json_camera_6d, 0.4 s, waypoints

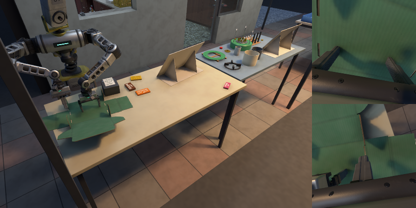R -578 15 1225, 20 94 28, -89 30 -36, 0. L -462 27 1359, 1 78 62, -89 29 -35, 110. Base. Camera 881, -1 -78 -62
{"right": {"position": [-0.578, 0.015, 1.225], "rotation": [0.420, 0.181, -0.889, -0.886, 0.295, -0.358], "gripper": 0.000}, "left": {"position": [-0.462, 0.027, 1.359], "rotation": [0.457, 0.553, -0.697, -0.890, 0.289, -0.353], "gripper": 0.110}, "base": [0.000, 0.000, 0.000]}

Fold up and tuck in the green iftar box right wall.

{"right": {"position": [-0.616, -0.031, 1.283], "rotation": [0.450, 0.377, -0.810, -0.887, 0.297, -0.355], "gripper": 0.000}, "left": {"position": [-0.460, 0.033, 1.364], "rotation": [0.458, 0.552, -0.697, -0.889, 0.287, -0.356], "gripper": 0.110}, "base": [0.000, 0.000, 0.000]}
